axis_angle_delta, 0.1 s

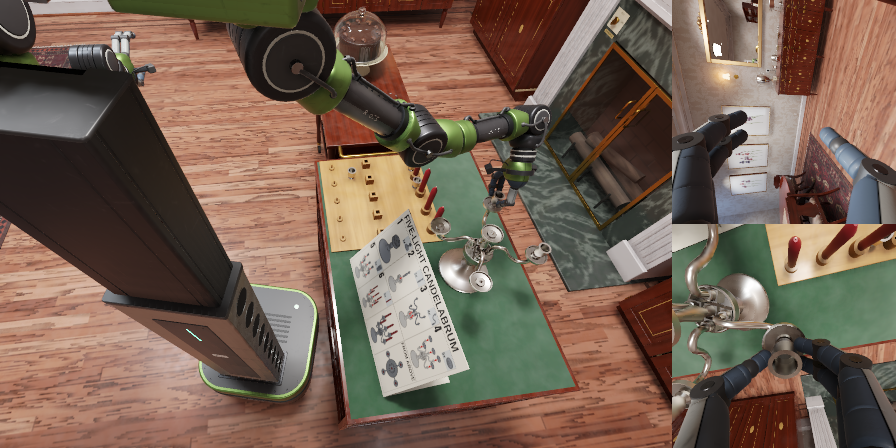R 308 -759 1020, -2 1 -100, 99 14 -2, 24, tips 0 -22 144, 12 19 146, -12 20 146. L 501 325 1233, 95 24 -18, -17 -4 -98, 80, tips 0 49 146, 12 -48 147, -12 -48 147. Base. Camera -347 -345 1817, 53 5 -85, 12 -99 2

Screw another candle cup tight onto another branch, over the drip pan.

right position: 0.0 0.0 0.1; rotation: 0.02 0.01 1.00 35.0; gripper: 2.2; thumb: 0.0 0.1 0.0; index: 0.0 -0.2 0.0; middle: 0.0 -0.1 0.0
left position: 0.0 0.0 0.0; rotation: -0.98 -0.16 -0.13 0.1; gripper: 8.0; thumb: 0.0 0.0 0.0; index: 0.0 0.0 0.0; middle: 0.0 0.0 0.0
base: 0.0 0.0 0.0
